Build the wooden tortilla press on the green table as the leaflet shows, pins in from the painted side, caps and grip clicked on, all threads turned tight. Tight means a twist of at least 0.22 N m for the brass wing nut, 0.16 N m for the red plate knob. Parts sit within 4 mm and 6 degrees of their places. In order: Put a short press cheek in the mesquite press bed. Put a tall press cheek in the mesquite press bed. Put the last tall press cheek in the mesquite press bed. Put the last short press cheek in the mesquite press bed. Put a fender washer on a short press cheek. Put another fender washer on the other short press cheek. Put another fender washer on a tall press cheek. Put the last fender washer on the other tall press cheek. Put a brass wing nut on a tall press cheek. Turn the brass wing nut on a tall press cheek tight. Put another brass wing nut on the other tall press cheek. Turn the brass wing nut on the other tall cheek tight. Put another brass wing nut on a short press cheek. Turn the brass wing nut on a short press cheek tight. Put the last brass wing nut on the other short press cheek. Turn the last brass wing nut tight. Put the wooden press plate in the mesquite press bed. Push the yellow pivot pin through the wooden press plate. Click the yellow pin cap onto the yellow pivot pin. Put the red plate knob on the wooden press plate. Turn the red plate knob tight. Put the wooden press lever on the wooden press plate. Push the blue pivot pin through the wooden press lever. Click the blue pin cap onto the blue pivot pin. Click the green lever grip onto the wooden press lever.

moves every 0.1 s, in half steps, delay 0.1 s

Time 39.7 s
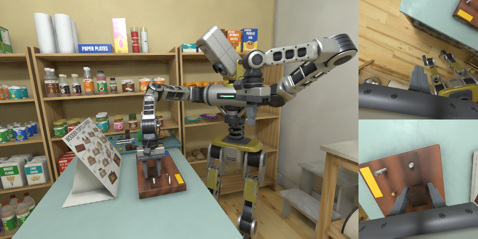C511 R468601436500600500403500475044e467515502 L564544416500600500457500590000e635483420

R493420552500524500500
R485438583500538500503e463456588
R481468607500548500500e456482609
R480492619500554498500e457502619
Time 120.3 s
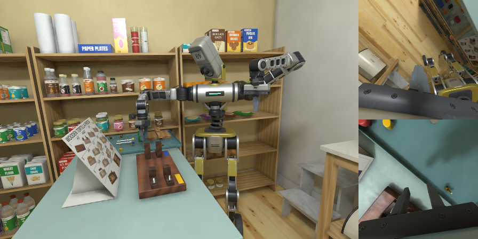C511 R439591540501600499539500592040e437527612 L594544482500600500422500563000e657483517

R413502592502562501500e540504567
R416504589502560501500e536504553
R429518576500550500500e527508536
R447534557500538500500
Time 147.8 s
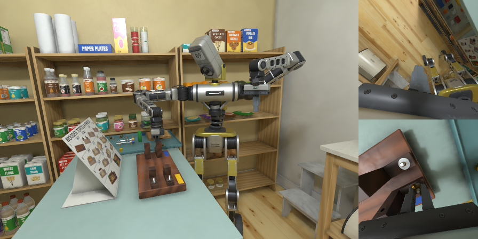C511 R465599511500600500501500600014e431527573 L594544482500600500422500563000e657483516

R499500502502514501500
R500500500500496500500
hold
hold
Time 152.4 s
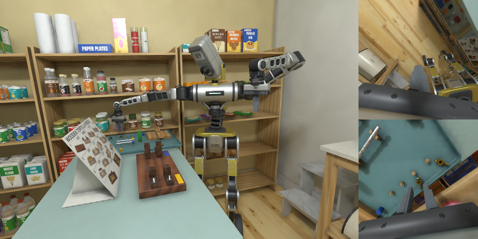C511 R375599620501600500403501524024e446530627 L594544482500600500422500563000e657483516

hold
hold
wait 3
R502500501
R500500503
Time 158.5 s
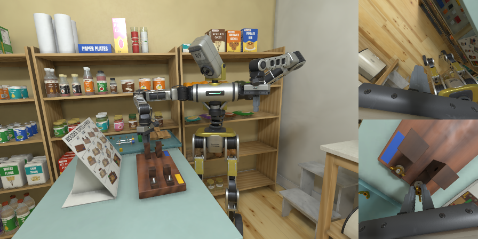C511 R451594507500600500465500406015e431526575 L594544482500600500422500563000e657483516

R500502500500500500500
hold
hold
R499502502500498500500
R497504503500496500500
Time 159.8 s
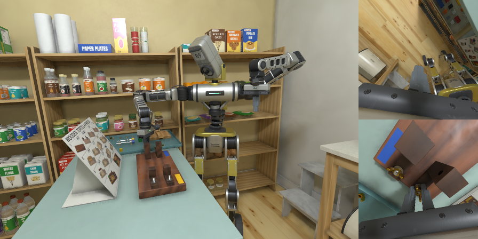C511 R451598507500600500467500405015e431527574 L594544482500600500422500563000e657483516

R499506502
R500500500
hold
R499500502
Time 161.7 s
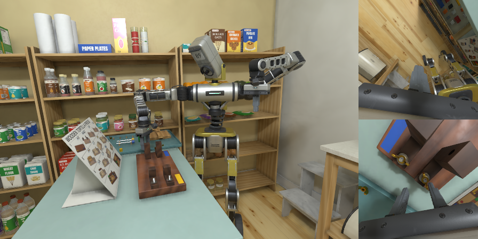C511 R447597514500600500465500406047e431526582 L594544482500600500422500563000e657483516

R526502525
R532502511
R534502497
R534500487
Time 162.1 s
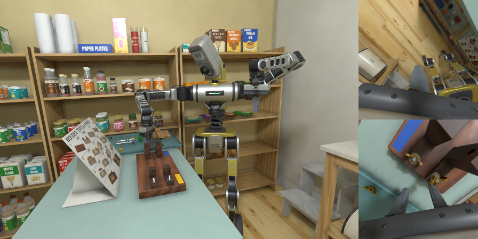C511 R451598519500600500465500406046e431526586 L594544482500600500422500563000e657483516

R532500480
R520500470
R501502464
R486500467
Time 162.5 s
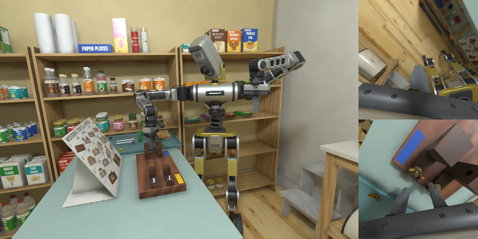C511 R457598515500600501465501406046e431527580 L594544482500600500422500563000e657483516

R475500474
R466500485
R460502501
R461502512
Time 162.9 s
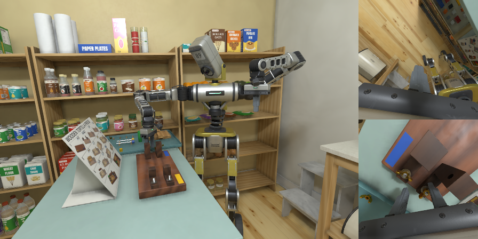C511 R453598509500600501466501406046e431527576 L594544482500600500422500563000e657483516

R465500520
R479500529
R495500535
R510500535
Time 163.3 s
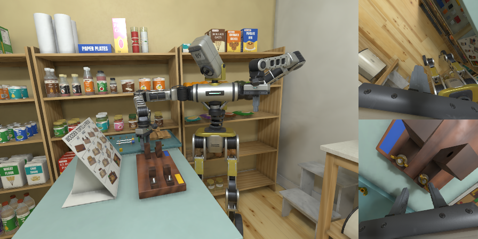C511 R447598513500600500465500406046e431527582 L594544482500600500422500563000e657483516

R523502529
R531502516
R534502500
R535500490
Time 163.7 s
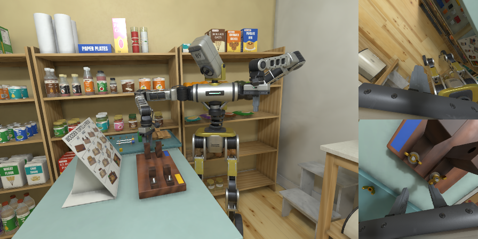C511 R451598519500600500465500406046e431526586 L594544482500600500422500563000e657483516

R533500483
R523500472
R508500465
R493500465
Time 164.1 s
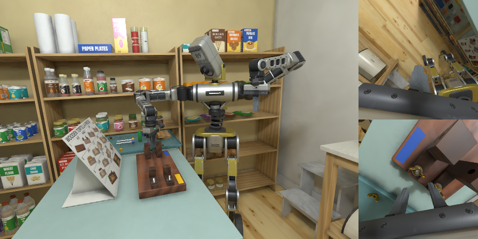C511 R457598515500600501465501406046e431527580 L594544482500600500422500563000e657483516

R480500471
R470500480
R461500496
R461500509
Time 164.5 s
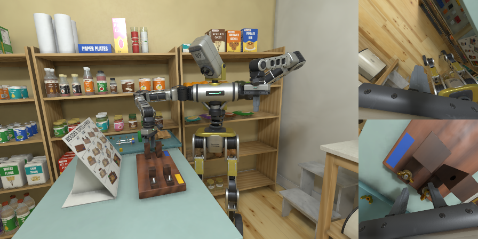C511 R454598510500600501465501406046e431528576 L594544482500600500422500563000e657483516

R463500516
R474502525
R489502532
R505500535
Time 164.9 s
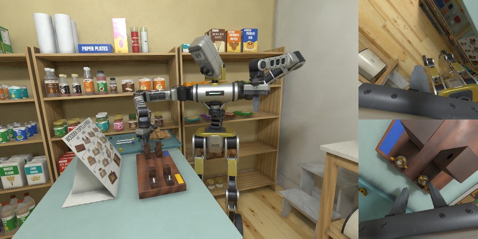C511 R447598513500600500465500406046e431527581 L594544482500600500422500563000e657483516

R517500533
R529500521
R535500505
R536500494
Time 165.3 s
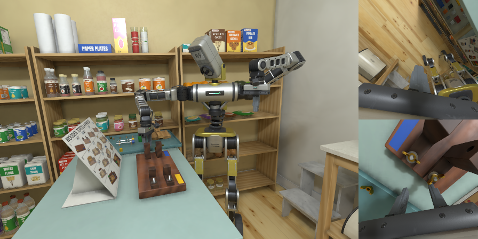C511 R450598518500600500465500406046e431527586 L594544482500600500422500563000e657483516

R533502486
R528502476
R516500469e499498463
R498500465
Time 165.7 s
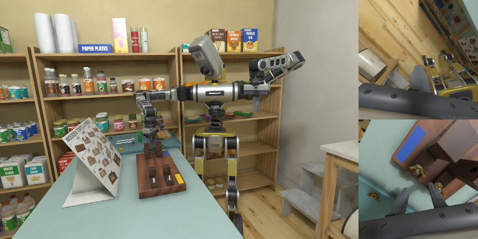C511 R456599516500600501465501406046e431528581 L594544482500600500422500563000e657483516

R484500466
R474500478
R465500492
R459500505
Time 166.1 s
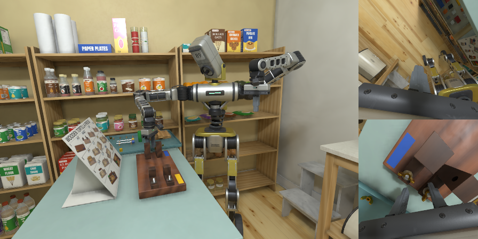C511 R455599510500600501465501406046e431527576 L594544482500600500422500563000e657483516

R462500515
R470502524
R480502533
R499500536
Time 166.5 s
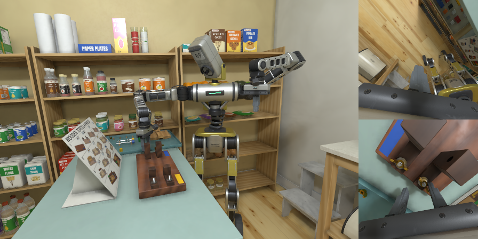C511 R448599512500600500465500406046e431527580 L594544482500600500422500563000e657483516

R513500534
R525500523
R534500510
R537500497
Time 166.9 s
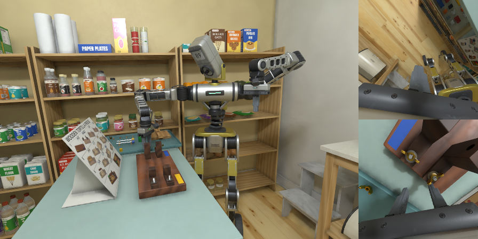C511 R449599518500600500465500406046e431526586 L594544482500600500422500563000e657483516

R533500488
R529500480
R521500471
R505502465
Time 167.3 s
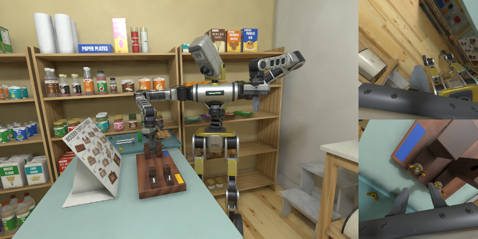C511 R456599516500600501465500406046e431527581 L594544482500600500422500563000e657483516

R490502465
R475502477
R469500484
R473500495
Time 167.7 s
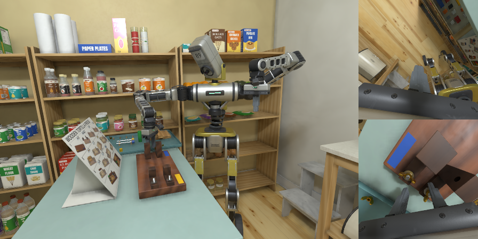C511 R455599510500600501465501406045e431528576 L594544482500600500422500563000e657483516

R483500499
R484500492
R480500486499494502500
R485500490500466500500
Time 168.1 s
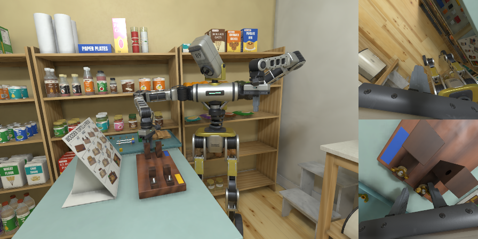C511 R451599509500600500465500406046e431528576 L594544482500600500422500563000e657483516

R495500496500440500500
R500500500500426500500
R500500500500432500500e498494499
R500500500500458500500
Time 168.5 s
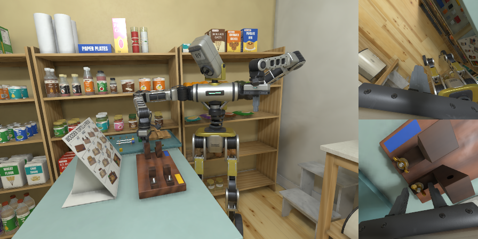C511 R449599507500600500502500400046e431528575 L594544482500600500422500563000e657483516

hold
hold
hold
R500500500500500500460
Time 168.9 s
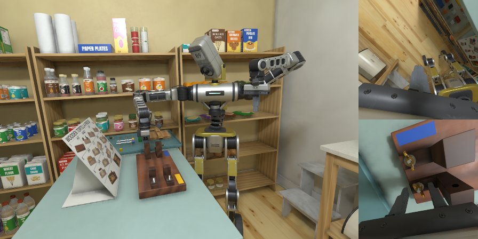C511 R449599507500600500520500402046e431527575 L594544482500600500422500563000e657483516

R500500500500500500460
R500498500500500500469
R499500502502506501500
R499500502502534501500
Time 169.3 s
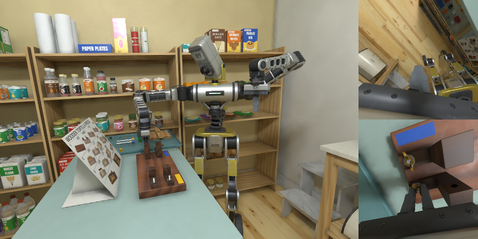C511 R449599507500600500520500402014e431527575 L594544482500600500422500563000e657483516

R499500502500566500500
R499500502500580500500
R499500502500582500500
R499500502500582500500
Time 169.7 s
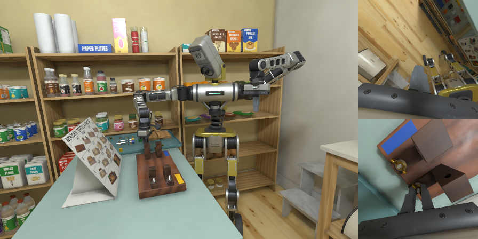C511 R449599507500600500481500402014e431528575 L594544482500600500422500563000e657483516

R499500502500580500500
R499500502500562500500
R499500502500542500500
R499500502500532500500
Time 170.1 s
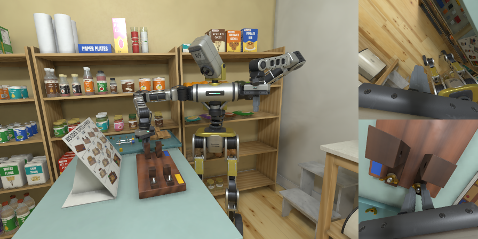C511 R449599507500600500433500426014e431528575 L594544482500600500422500563000e657483516

R499500502500530500500
R499500502500530500500
R499500502500530500500
R499500502502532501500
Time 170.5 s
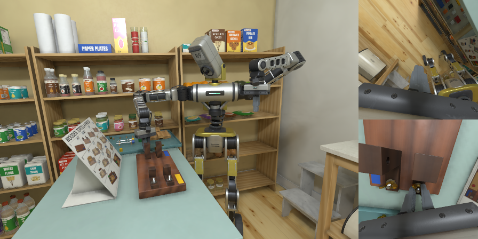C511 R449599507500600500418500442014e431528575 L594544482500600500422500563000e657483516

R499500502502530501500e498492499
R499500502500522500500
R499500502500516500500
R499500502500514500500
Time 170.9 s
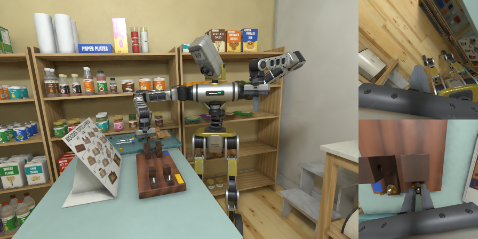C511 R449599507500600500409500459014e431527575 L594544482500600500422500563000e657483516

R499500502500512500500
R499500502500512500500
R500500500500500500500
hold
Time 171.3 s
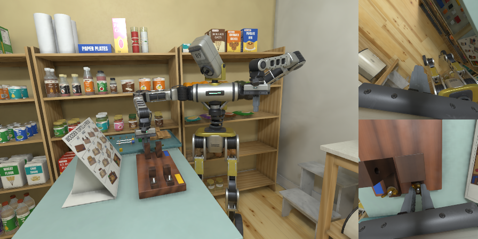C511 R449599507500600500406500466014e431527575 L594544482500600500422500563000e657483516

hold
hold
hold
R500500500500498500518
hold
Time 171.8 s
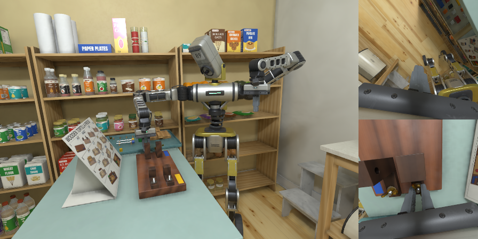C511 R449599507500600500407500464014e431527575 L594544482500600500422500563000e657483516

hold
hold
R500498500
R494482508
R485460518502498501496
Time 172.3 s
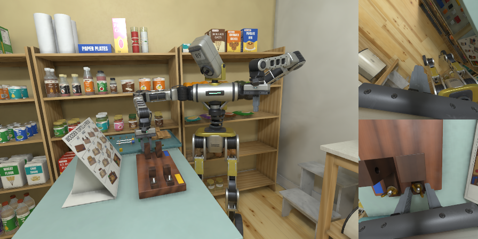C511 R449599507500600500407500464032e431527575 L594544482500600500422500563000e657483516

R463464542502494501500
R441484565503492503500
R429498582505490504500
R427500582503490505500
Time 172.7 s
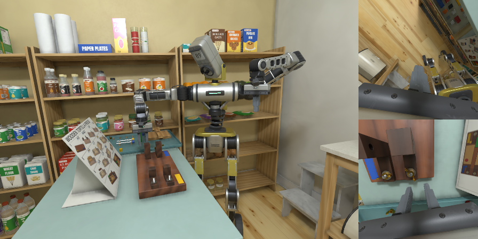C511 R442593516499600502408500460028e431526585 L594544482500600500422500563000e657483516

R428500580503490505500
R428500580505488504500
R428500583505488504500
R428500583506490505500e519496562
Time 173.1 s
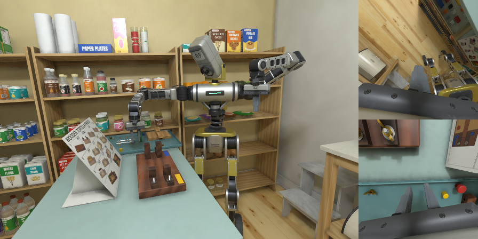C511 R427593533495600504412498453028e433524602 L594544482500600500422500563000e657483516

R427500582506490505500e521500556
R428500580505490504500e522496549
R428500580505490504500e520496542
R428500580505490504500
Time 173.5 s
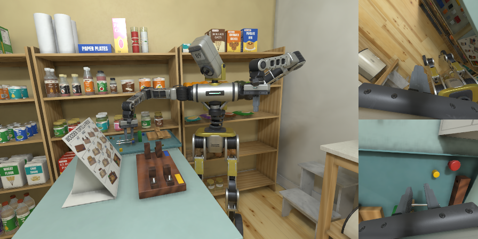C511 R411593551492599507416497446028e438523614 L594544482500600500422500563000e657483516

R427500582505490504500
R428500583506490505500
R429500582506488505500e512498520
R428500580506488502500e510504516
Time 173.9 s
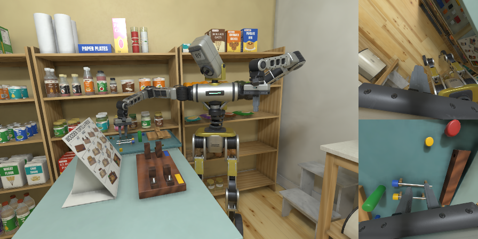C511 R396593569489599510420497440028e442521621 L594544482500600500422500563000e657483516

R428500580506490502500
R428500580505490504500
R428500583506490505500
R428498583506490505500
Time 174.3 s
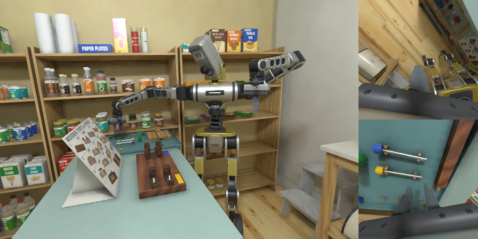C511 R381593586486598512425498434028e443522623 L594544482500600500422500563000e657483516

R428498580506488505500e489510485
R428500580507488504500e482516475
R433508574506490502500e478518466
R441518565505492504500e476522454
